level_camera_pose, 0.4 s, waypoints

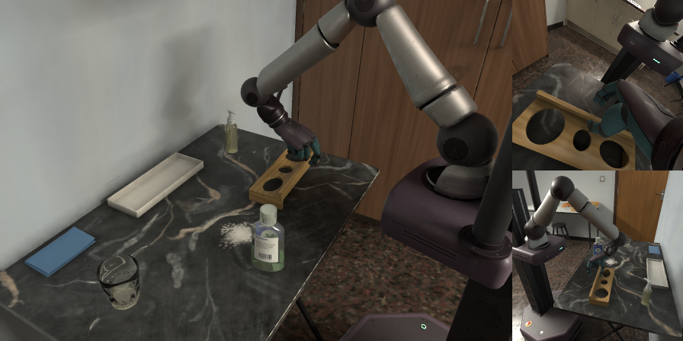R 129 641 1057, 12 97 20, 88 -2 -47, 39, tips 15 20 124, 23 74 125, 6 74 125, -10 40 66, -22 39 59. Base. Camera 1483, 0 54 84, 100 0 0
R532660514512597520588498453039t500500500i500500500m500500500r500500500l500500500 B500500500

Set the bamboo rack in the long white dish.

R532671513512597520589498454029t500505500i500494500m500494500r500500499l500499500
